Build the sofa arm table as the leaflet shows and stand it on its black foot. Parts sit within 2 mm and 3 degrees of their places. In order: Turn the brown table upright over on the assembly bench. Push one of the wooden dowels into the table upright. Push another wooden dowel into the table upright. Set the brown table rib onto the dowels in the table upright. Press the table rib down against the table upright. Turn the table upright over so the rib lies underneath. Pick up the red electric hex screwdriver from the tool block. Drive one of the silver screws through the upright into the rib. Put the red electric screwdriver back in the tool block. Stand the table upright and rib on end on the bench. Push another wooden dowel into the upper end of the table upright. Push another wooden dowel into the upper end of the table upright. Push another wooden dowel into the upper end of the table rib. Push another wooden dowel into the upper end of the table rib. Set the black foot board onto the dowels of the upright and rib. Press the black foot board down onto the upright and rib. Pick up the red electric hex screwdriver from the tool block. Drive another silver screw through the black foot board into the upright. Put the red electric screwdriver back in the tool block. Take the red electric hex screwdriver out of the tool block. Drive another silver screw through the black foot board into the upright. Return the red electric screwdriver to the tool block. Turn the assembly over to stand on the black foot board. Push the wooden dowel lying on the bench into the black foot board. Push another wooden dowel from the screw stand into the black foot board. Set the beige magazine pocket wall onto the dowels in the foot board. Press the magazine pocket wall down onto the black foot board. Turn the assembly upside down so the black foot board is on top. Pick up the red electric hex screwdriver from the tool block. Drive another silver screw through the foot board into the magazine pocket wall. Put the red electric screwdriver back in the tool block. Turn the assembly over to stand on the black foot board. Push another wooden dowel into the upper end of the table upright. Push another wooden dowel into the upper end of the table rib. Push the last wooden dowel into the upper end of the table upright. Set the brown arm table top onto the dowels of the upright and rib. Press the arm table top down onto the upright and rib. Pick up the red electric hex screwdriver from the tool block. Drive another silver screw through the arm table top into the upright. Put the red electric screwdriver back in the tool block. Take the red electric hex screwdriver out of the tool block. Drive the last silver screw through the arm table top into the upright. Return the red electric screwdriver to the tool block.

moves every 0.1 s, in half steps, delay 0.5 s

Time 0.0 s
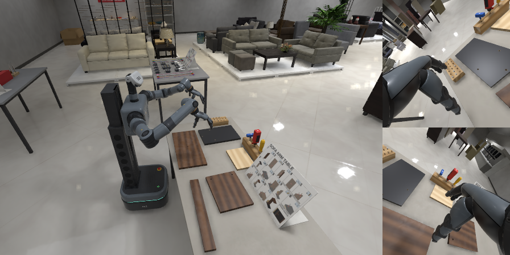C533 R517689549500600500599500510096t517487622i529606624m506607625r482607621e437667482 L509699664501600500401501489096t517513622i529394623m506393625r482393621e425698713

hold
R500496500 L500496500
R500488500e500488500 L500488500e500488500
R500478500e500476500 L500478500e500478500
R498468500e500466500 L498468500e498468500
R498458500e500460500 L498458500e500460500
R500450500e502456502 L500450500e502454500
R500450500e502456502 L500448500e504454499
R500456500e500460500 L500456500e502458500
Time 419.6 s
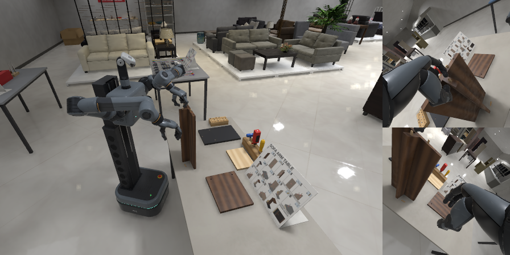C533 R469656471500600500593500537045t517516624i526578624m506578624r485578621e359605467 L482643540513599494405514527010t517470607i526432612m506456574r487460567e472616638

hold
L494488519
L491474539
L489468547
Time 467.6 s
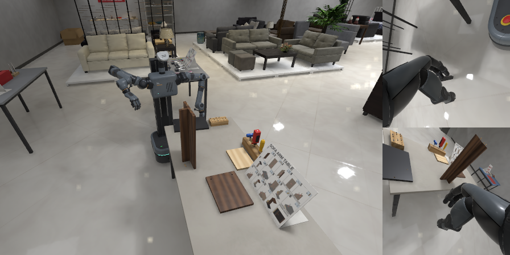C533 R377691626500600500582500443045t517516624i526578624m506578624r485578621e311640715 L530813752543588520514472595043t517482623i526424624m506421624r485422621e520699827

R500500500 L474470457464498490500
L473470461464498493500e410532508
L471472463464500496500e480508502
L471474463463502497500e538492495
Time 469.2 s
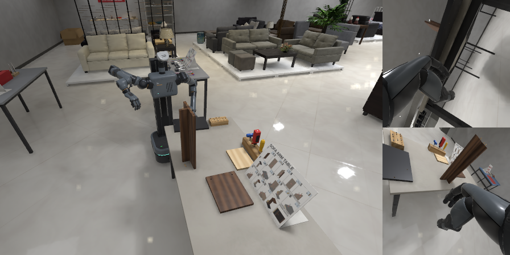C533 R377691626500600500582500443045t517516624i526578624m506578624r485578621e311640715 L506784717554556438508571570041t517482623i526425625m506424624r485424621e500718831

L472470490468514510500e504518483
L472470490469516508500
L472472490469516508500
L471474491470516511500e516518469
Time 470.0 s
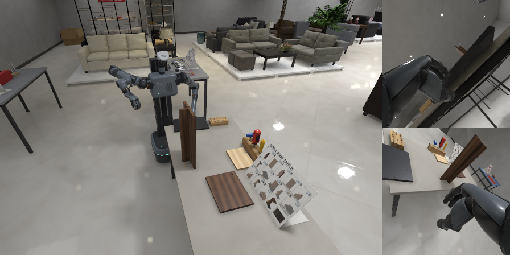C533 R377691626500600500582500443045t517516624i526578624m506578624r485578621e311640715 L493770710533525409507595529041t517482623i526425625m506424624r485424621e505724824

L496490468490504502500e503518471
L499496489
hold
L500500500
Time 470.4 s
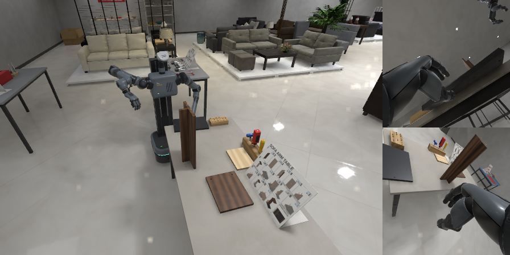C533 R377691626500600500582500443045t517516624i526578624m506578624r485578621e311640715 L486763708520505402502600506041t517482623i526425625m506424624r485424621e509728816

L500500497
L500500484
L502500473
L504500464
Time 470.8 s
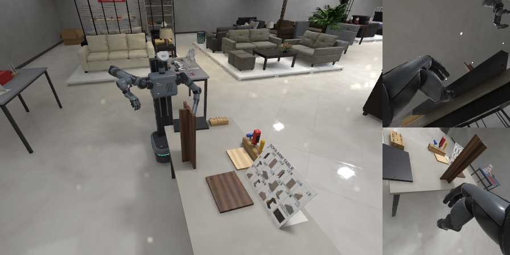C533 R377691626500600500582500443045t517516624i526578624m506578624r485578621e311640715 L485761702517500401500600500041t517482623i526425625m506424624r485424621e511732809

L505500460
L506502458
L508500460
L506500458
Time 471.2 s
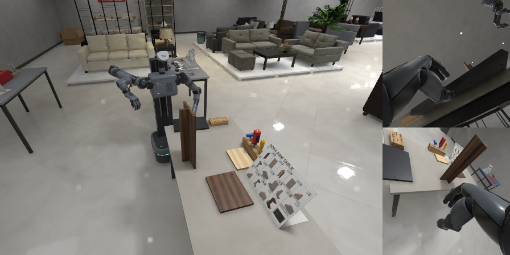C533 R377691626500600500582500443045t517516624i526578624m506578624r485578621e311640715 L485761699517500401500600500041t517482623i526425625m506424624r485424621e511733808

L507500461
L504500477
hold
L500500500
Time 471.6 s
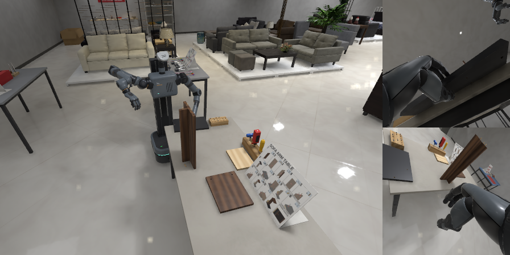C533 R377691626500600500582500443045t517516624i526578624m506578624r485578621e311640715 L487761691517499401500600500041t517482623i526425625m506424624r485424621e511736802

Lt500498500i500502500m500503500r500503500
Lt500495500i500505500m500505500r500505500
L500500500500502500500
Li500505500m500505500r500505500
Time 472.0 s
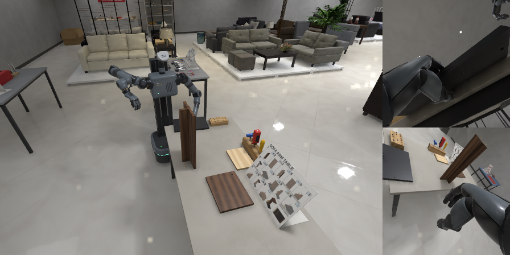C533 R377691626500600500582500443045t517516624i526578624m506578624r485578621e311640715 L488761684517500402500600500041t517482623i526425625m506424624r485424621e511738797

Lt500497500i500505500m500505500r500505500
Lt500497500m500505500r500505500
Lt500497500i500505500m500505500r500505500
Lt500496500i500505500m500505500r500505500
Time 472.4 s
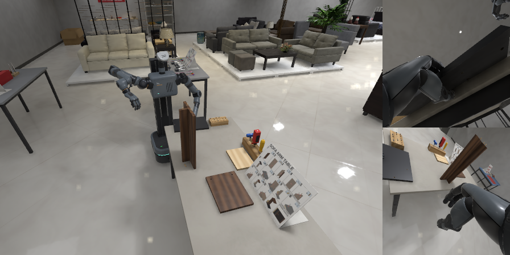C533 R377691626500600500582500443045t517516624i526578624m506578624r485578621e311640715 L488761684517500401500600500035t517479623i526428625m506427624r485427621e511738797

Lt500496500i500505500m500505500r500505500
Lt500496500i500505500m500505500r500505500
Lt500496500i500505500m500505500r500505500
Lt500496500i500500499m500499500r500501500
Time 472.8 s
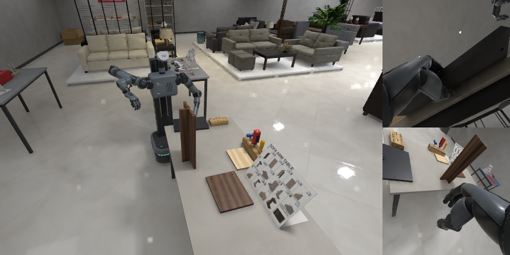C533 R377691626500600500582500443045t517516624i526578624m506578624r485578621e311640715 L488761684516500401500600500025t517475623i525434625m506434624r486433621e511738797

Lt499500500i500501500m500501500r500501500
L500502500t501482494i499511496m500506497r500504499
Lt504466484i498522491m500513494r501507498
Lt507455474i498528486m500516492r501509497
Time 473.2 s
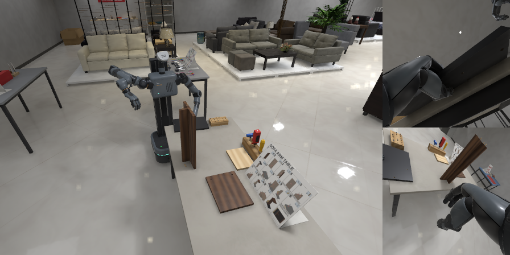C533 R377691626500600500582500443045t517516624i526578624m506578624r485578621e311640715 L488761684516500401500600500017t517471624i525438625m506438625r486438621e511738797

hold
Li498528486m500516493r501509496
hold
hold
hold
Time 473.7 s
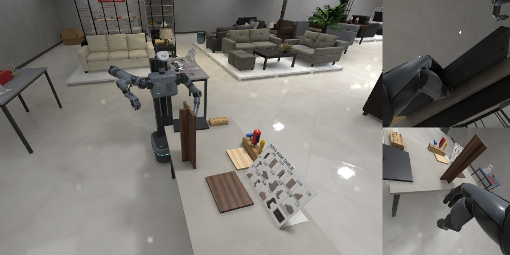C533 R377691626500600500582500443045t517516624i526578624m506578624r485578621e311640715 L488761684516500401500600500012t517468623i525440624m506439624r486439622e511738797

L500494500
L500486500
L502476501e500494513
L502468501
L499458502
L499448502
L502444501
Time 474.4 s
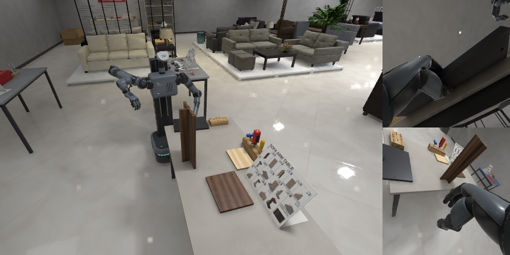C533 R377691626500600500582500443045t517516624i526578624m506578624r485578621e311640715 L488761684516500401500600500011t516468623i525441624m506440624r486440621e511738797

L500444500
L500444500
L499448502t507459476i498530484m500516491
L500466503
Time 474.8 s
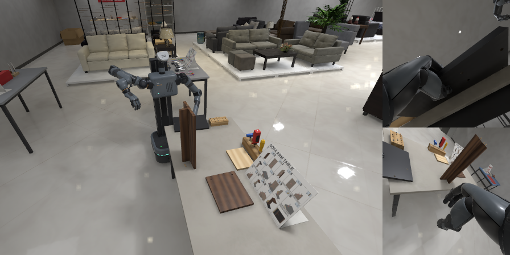C533 R377691626500600500582500443045t517516624i526578624m506578624r485578621e311640715 L488755684516501401500600501011t516468623i525441624m506440625r486440621e512736800

hold
hold
hold
R499498502 L497494500
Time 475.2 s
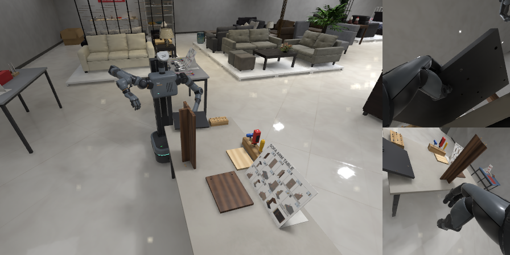C533 R377691626500600500582500443045t517516624i526578624m506578624r485578621e311640715 L488743684516502401500600502011t518466622i525438625m506440625r486440621e516731804

R499494502 L497490500t505459477i497531484r500506498
R499484502e500486500 L499480502e494490500
R499474502e500470500 L502470501e494476500
R499464502e500460500 L500462503e497466497
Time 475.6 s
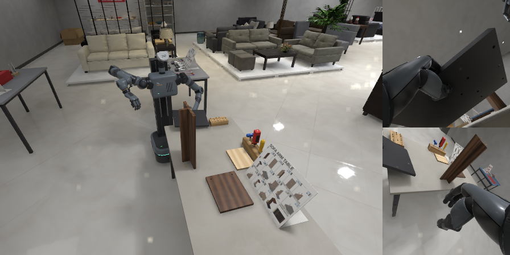C533 R377691626500600500582500443045t517516624i526578624m506578624r485578621e311640715 L488740684516502401499600502011t519466622i525438625m506440625r486442620e517730804

R499456502e500460500 L499454502e500462497
R499448502e500460500 L499446502494500498500e503458500
R499450502e500460500 L500446500e501458498
R499456502e500460500 L499454502t504459478e501460498
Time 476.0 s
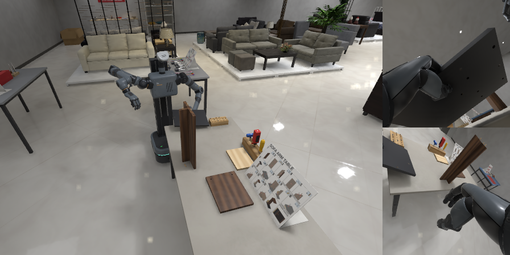C533 R377689626500600500582500443045t517516624i526578624m506578624r485578621e311639715 L488739684516501401500600501011t519467622i525438625m506440625r486441621e516729804

R499458502e500460500 L499456502e501460498
R499460502e500460500 L499456502e501460498
R499458502e500460500 L499454502e501460498
R499460502e500460500 L499456502e500460497
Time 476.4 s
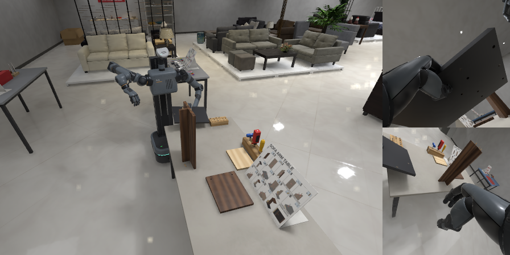C533 R377678626500600500582500443045t517516624i526578624m506578624r485578621e311628715 L488728684516500401500600500011t519467622i525438625m506440625r486441621e516718804

R499460502e500460500 L500456500e498460499
R499458502e500458500 L500454500e498460499
R499458502e500458500 L499454502e501460498
R499458502e500458500 L499456502e501458498
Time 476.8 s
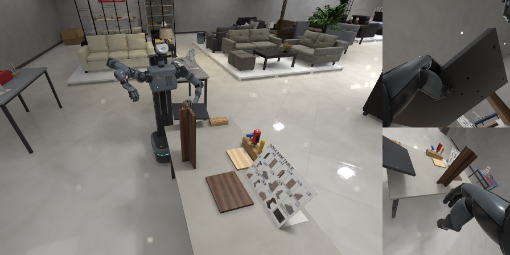C533 R377670626500600500582500443045t517516624i526578624m506578624r485578621e311621715 L488720684516500401500600500011t519467622i525438625m506440625r486441621e516711804

R499458502e500458500 L499456502e500458497
R500456503e500456500 L499454502t503459478m500516491e501458498
R500458503e502458501 L499454502e501458498
R499460502e500458500 L499454502e501460498
